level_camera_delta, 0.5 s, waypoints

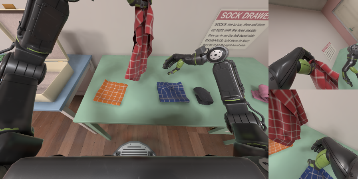R 197 350 421, -52 85 -8, -36 -14 92, 35, tips 15 22 124, 21 72 125, 4 72 125, -13 73 122, -28 74 109. L 36 63 407, 58 71 41, -58 71 -39, 0, tips 16 -49 120, 20 -61 126, 3 -55 124, -13 -52 122, -28 -54 109. Base. Head 0 52. Camera 719, 0 79 61, 100 0 0

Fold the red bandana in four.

R505494488486499515502t500499500i500501500m500501500r500501500l500501500 L495499493500525500500t503481490i500521492m501506497r500500500l500500500
